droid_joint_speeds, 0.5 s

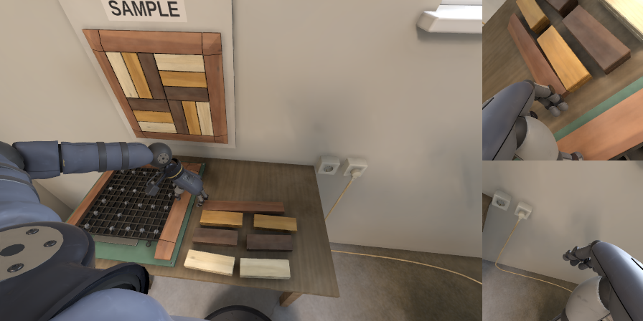R joints 102 95 -69 134 -92 85 -141, 378 -364 385, 0 0 -100, 100 0 0, 96, tips 15 -12 123, 21 106 124, 4 106 125, -13 107 122, -28 104 102. L joints 58 77 -89 106 93 -47 -51, 392 356 39, -7 24 -97, -30 92 25, 59, tips 15 -8 124, 23 -82 125, 6 -82 125, -10 -40 66, -22 -39 60. Torso joints 764. Base. Head 24 47. Camera 120 28 656, 62 28 -73, 41 -91 0

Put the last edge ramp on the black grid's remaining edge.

[0.00, 0.03, 0.00, 0.00, 0.01, -0.02, -0.02, 0.00, 0.000, 0.000, 0.000, 0.000, 0.000, 0.000, 0.000, 0.000, 0.000, 0.000, 0.000, 0.000, 0.000, 0.000, 0.000, 0.05, 0.09, 0.06, 0.33, -0.37, 0.06, 0.77, 0.44, 0.001, 0.010, -0.001, 0.000, 0.000, 0.000, 0.000, 0.000, 0.000, 0.000, 0.000, 0.000, 0.000, 0.000, 0.000, 0.001, 0.000, 0.000, 0.000, 0.00, 0.00]
